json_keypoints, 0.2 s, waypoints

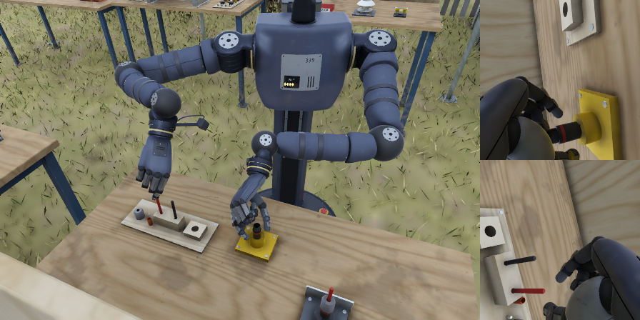R 527 -373 133, 12 -38 -92, 96 29 0, 17, tips 15 25 124, 15 69 125, 6 44 74, -10 40 66, -21 39 59. L 578 -114 57, 63 40 -67, -54 84 0, 28, tips 15 -17 125, 15 -76 125, 6 -43 73, -10 -41 63, -22 -40 57. Base. Camera 1086 -73 705, -77 -11 -64, -10 99 -4
{"right": {"points": [512.3, -327.6, 243.1, 509.0, -378.5, 133.0, 544.1, -367.9, 133.1], "thumb": [14.7, 24.7, 124.0], "index": [14.7, 68.6, 125.1], "middle": [6.3, 44.0, 74.3], "ring": [-9.7, 40.1, 66.1], "little": [-21.0, 38.9, 59.2]}, "left": {"points": [502.7, -162.0, 137.6, 565.0, -94.0, 57.2, 590.6, -134.1, 57.1], "thumb": [14.8, -17.1, 124.5], "index": [14.8, -75.9, 125.2], "middle": [6.5, -43.4, 73.0], "ring": [-10.1, -41.2, 63.5], "little": [-22.0, -40.4, 57.3]}, "base": [0.0, 0.0, 0.000]}

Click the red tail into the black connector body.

{"right": {"points": [512.3, -327.5, 243.1, 508.9, -378.4, 133.0, 544.1, -367.8, 133.1], "thumb": [14.9, 24.5, 124.0], "index": [14.5, 68.9, 125.1], "middle": [6.2, 43.9, 74.3], "ring": [-9.8, 40.1, 65.7], "little": [-20.8, 38.9, 59.2]}, "left": {"points": [502.5, -161.2, 138.4, 564.8, -93.2, 58.1, 590.4, -133.4, 58.0], "thumb": [14.9, -16.1, 124.5], "index": [14.7, -76.0, 125.1], "middle": [6.5, -43.9, 73.3], "ring": [-10.2, -41.2, 65.5], "little": [-21.8, -40.6, 57.7]}}
